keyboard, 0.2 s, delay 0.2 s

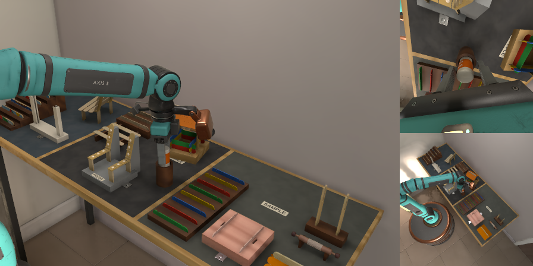R -82 635 1014, 3 100 -1, 13 0 99, 52. Camera 735, 2 48 88, 100 -4 0

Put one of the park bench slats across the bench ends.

> a16 r21 w21 e3
